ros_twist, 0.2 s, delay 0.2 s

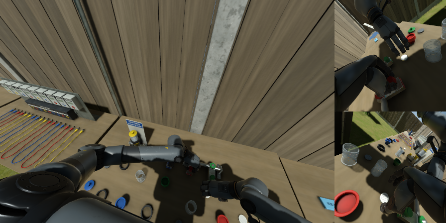R 309 -158 77, 1 0 -100, 1 100 0, 62, tips 17 7 123, 27 86 125, 6 86 124, -16 86 121. L 407 -35 85, -1 -1 -100, -1 100 -1, 16, tips 18 -31 123, 25 -63 125, 6 -64 125, -13 -57 121. Base. Camera 129 24 775, 70 21 -68, 29 -96 0

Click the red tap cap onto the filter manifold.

right_twist: {linear: {x: 0.000, y: 0.000, z: 0.000}, angular: {x: 0.00, y: 0.00, z: 0.00}}
right_gripper: {position: 0.063}
right_thumb: {thumb_x: 0.000, thumb_y: 0.000, thumb_z: 0.000}
right_index: {index_x: 0.000, index_y: 0.000, index_z: 0.000}
right_middle: {middle_x: 0.000, middle_y: 0.000, middle_z: 0.000}
right_ring: {ring_x: 0.000, ring_y: 0.000, ring_z: 0.000}
left_twist: {linear: {x: 0.001, y: -0.001, z: -0.027}, angular: {x: 0.00, y: 0.00, z: 0.00}}
left_gripper: {position: 0.002}
left_thumb: {thumb_x: 0.000, thumb_y: 0.000, thumb_z: 0.000}
left_index: {index_x: 0.000, index_y: 0.000, index_z: 0.000}
left_middle: {middle_x: 0.000, middle_y: 0.000, middle_z: 0.000}
left_ring: {ring_x: 0.000, ring_y: 0.000, ring_z: 0.000}
cmd_vel: {linear: {x: 0.000, y: 0.000}, angular: {z: 0.00}}
